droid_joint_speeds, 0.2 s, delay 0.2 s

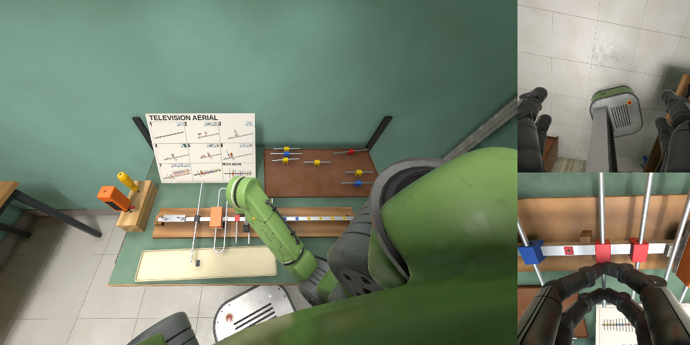R joints -20 -16 19 120 112 143 73, 399 -132 82, 24 -11 -96, 41 91 0, 0, tips 17 -5 146, 18 5 146, -18 5 146, -18 -5 146. L joints 100 -28 71 75 74 -163 137, 20 540 135, 0 0 -100, 96 -28 0, 126, tips 18 74 147, 18 -74 147, -18 -74 147, -18 74 147. Torso joints 794. Base. Head -25 55. Camera 97 -30 770, 52 -24 -82, -42 -91 0

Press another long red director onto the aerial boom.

[0.00, 0.02, -0.08, -0.01, 0.09, -0.12, 0.10, 1.00, 0.000, 0.048, -0.025, 0.000, -0.069, -0.035, 0.000, -0.066, -0.039, 0.000, 0.068, -0.039, 0.00, 0.00, 0.00, 0.00, 0.00, 0.00, 0.00, 0.00, 0.000, 0.000, 0.000, 0.000, 0.000, 0.000, 0.000, 0.000, 0.000, 0.000, 0.000, 0.000, -0.001, 0.000, 0.000, 0.00, 0.00, 0.00]
